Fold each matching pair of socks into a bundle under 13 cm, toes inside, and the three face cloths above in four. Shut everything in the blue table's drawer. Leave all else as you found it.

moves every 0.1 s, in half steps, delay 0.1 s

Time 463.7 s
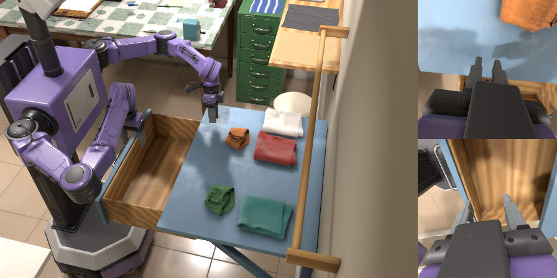C544 R428752505503600500596497473057e406710425 L498761545504599488474490404022e451718621

R581472416498500492500e466502468
R581474414497500490510e470508473
R577476415497500490500e475510478
R573478418496500493509e481508484
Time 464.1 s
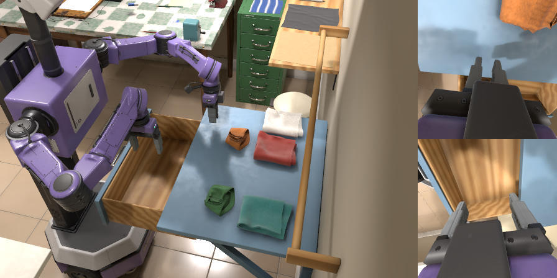C544 R443746491507600499596493474079e400711420 L498761545504599488474490404022e451718621

R567480424496500493500e487506491
R561482432498500492506e490504492
R553484442e492504494
R543486453498502494500e498506499
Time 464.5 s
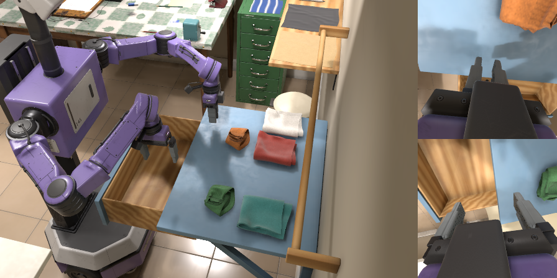C544 R455743477511599497596489474094e397712417 L498761545504599488474490404022e451718621

R527492470
hold
hold
hold
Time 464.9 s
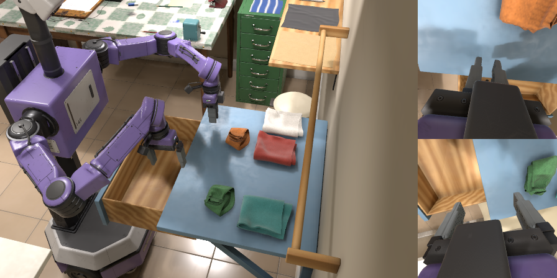C544 R461741470513599497595486473094e396713417 L499761545504599488474490404022e451718621

B501500500
B510500500
B524500500
B535500500
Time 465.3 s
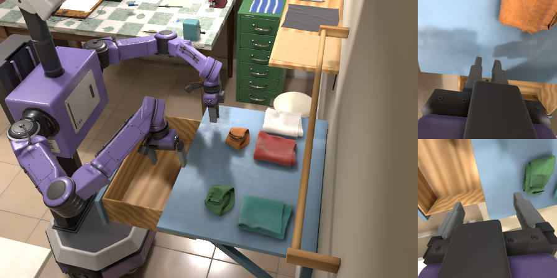C544 R463740470514599496595485473094e398713417 L500760545505599488474490404022e452718621

B536500500
B526500500
L494496502
hold
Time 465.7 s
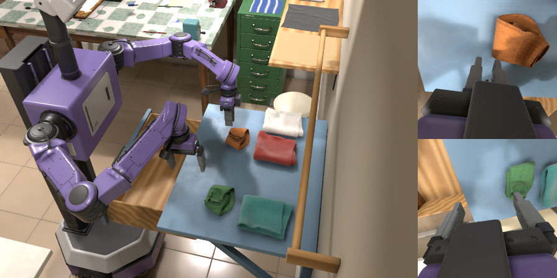C544 R477742466513599496595487473094e411713413 L515762541503599488474490404022e465718617

hold
hold
R506504498
hold
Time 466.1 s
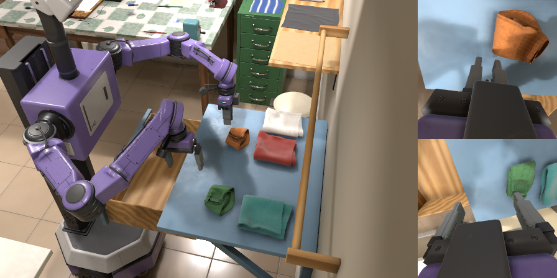C544 R475741467514599496595486473094e411713413 L513761541504599488474490404022e465718618

hold
L503488505502508499500
L511480510504516499504
L519472516506522498500
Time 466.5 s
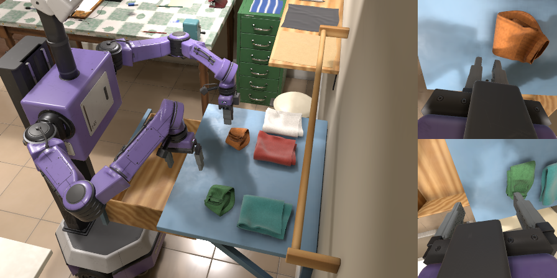C544 R475741467514599496595486473094e411713413 L513760542504599489472490405023e465718617

L519466518508526498500
L520462520510528497500
L522464519510530497504
L523472517510532497500e506490484
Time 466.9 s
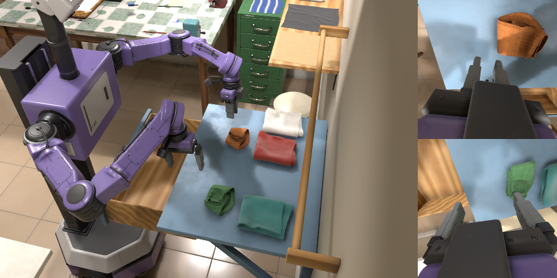C544 R475741467514599496595486473094e411713413 L517754545504600493457495410030e466715616

L524480514509532495500e505498486
L524490512507532496500e505502486
L523496510507534496504e505504486
L525500508507534496500e504508484
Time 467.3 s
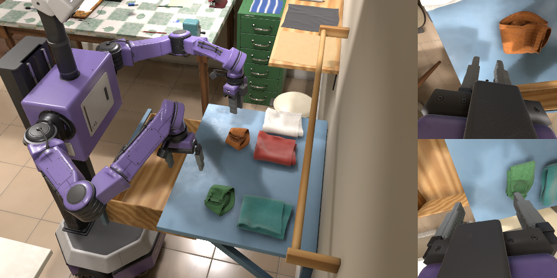C544 R475741467514599496595486473094e411713413 L521751548505600497439501421034e467713613

L527504507507536496500
L528506505507538494500
L530506504507540494505
L532506504506540492500
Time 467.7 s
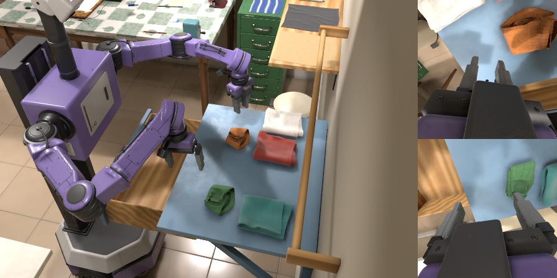C544 R475741467513599496595486473094e411713413 L526751549507600500423505437039e468715610

L532506504506542492500e506514482
L534508503506542492500e504518482
L534508503506542492504e505518480
R500500500 L533508501504542493500
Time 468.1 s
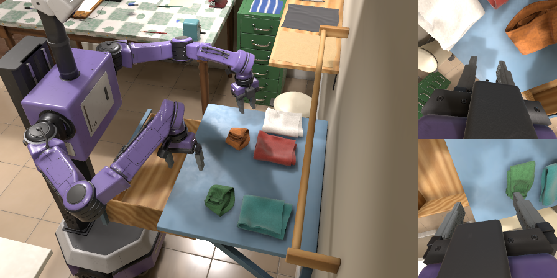C544 R475741467513599496595486473094e411713413 L532752550511599502409511459043e469717607

L533510501504540493500
L533508501504540491500
L532508502504540491503
L532508502502538491500e502512491
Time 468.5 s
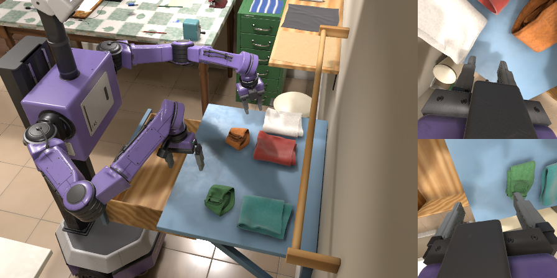C544 R475741467513599496595486473094e411713413 L538754550516599501403516484046e469719605

L529508501500536494500e500512492
L527508501500534494500e501514489
L527506499500532494503
L525506500500530494500
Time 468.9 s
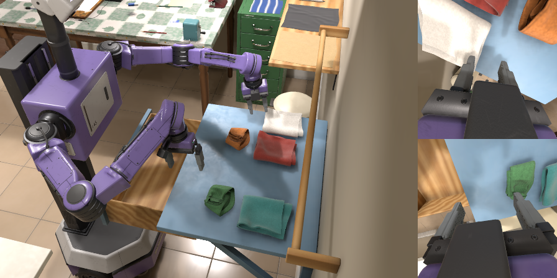C544 R475741467513599496595486473094e411713413 L544755550520598497402520507049e469721603

L523506500500526494500
L519506501500522494500
L515504500500518494500
L509502502501512496500
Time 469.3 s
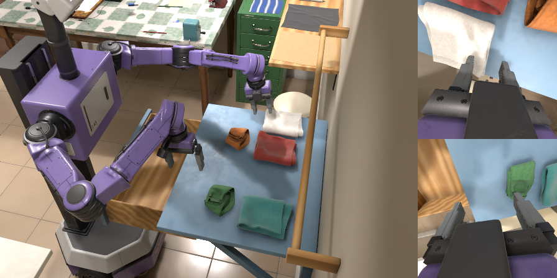C544 R475741467513599496595486473094e411713413 L548757550522597494405523522049e469722602

L504500501499506498500
hold
hold
hold
L504510499
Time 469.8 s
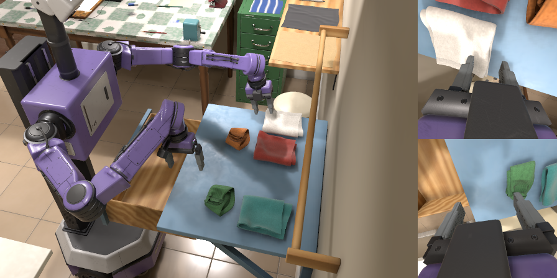C544 R475741467513599496595486473094e411713413 L548757550523597493407524526049e469722602

L508520498501500502497
L512532497
L512536497501500504500
L510536499e503514479
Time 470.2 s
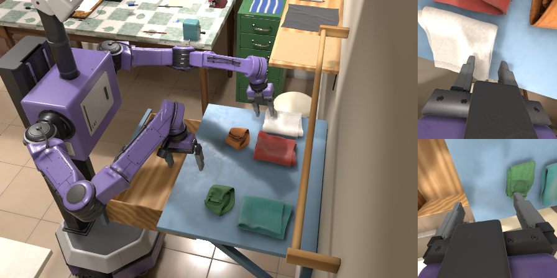C544 R475741467513599496595486473094e411713413 L550761550522597493406523526046e469723600

L508532498
L506528498
L502522499
L500518500
